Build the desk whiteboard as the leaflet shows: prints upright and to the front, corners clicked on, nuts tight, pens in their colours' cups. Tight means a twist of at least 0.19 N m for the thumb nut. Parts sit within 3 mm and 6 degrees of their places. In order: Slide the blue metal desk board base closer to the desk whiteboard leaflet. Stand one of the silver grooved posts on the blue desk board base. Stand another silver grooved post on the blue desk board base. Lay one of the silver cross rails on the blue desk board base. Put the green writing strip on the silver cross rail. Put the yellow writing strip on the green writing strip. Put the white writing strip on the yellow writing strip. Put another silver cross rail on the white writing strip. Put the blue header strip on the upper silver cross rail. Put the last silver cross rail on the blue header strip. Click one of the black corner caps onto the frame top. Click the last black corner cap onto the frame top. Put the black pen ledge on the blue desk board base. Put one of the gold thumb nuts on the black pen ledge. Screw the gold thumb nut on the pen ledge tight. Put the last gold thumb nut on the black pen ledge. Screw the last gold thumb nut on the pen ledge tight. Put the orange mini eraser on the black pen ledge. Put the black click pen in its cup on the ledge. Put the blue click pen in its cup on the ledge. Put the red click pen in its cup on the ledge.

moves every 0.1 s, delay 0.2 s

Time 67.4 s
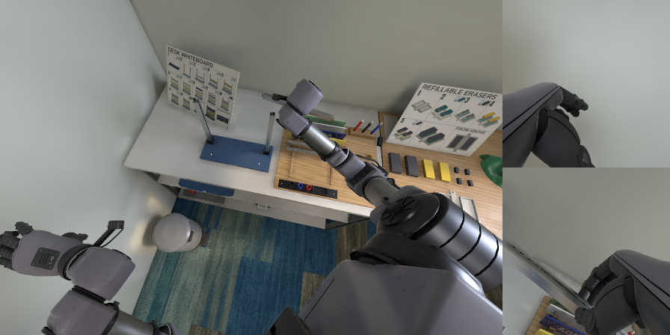C566 R537636378504599514532485594010t516537622i522562624m505561624r488543555l472540551e578637300 L381618257434571526572569492096t515512623i526395624m505394625r484394622l460398603e462650184

R442481503496497500500
R440484499495496499500
R442488496496495499500
R446493494497495500500
R453497493497495500500
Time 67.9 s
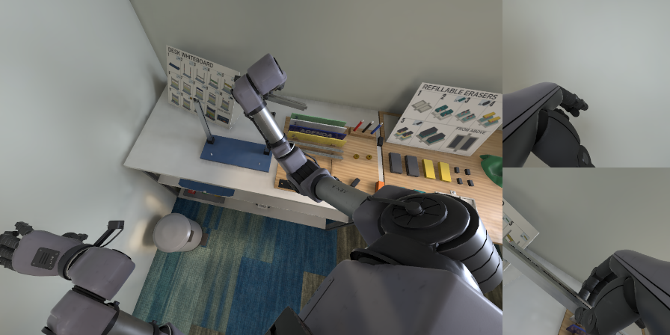C566 R507627378503600507526493596010t516537622i522562624m505561624r488543555l472540551e534634300 L381617257434571526571570492096t515512623i526395624m505394625r484394622l460398603e462650184

R459501493498496501500
R464504493499497502500
R468507493499497502500
R473508493
R485505496500499501500
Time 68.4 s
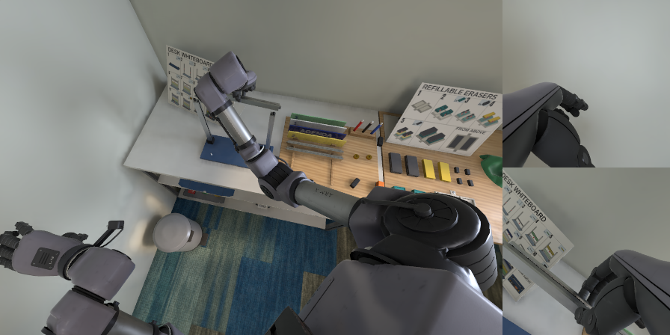C566 R487627374502600503520496598010t516537622i522562624m505561624r488543555l472540551e519629295 L381617257434571526571569492096t515512623i526395624m505394625r484394622l460398603e462650184

R495501499500499501500
hold
hold
R500500500
R499501499501499501500
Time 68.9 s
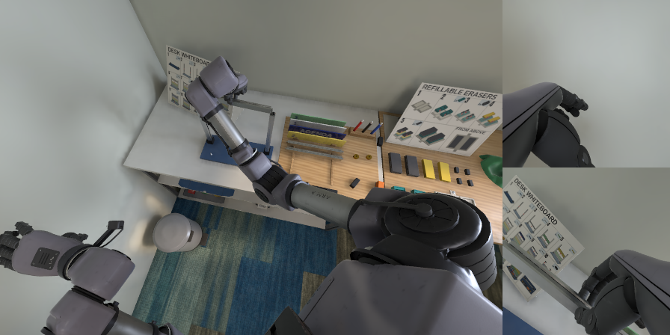C566 R481629373500600503518497598010t516537622i522562624m505561624r488543555l472540551e514628292 L381617257434571526572569492096t515512623i526395624m505394625r484394622l460398603e462650184

R498502499503498501500
R498503498503498501500
R498502499503498501500
R499503500
R500505500
R500505500
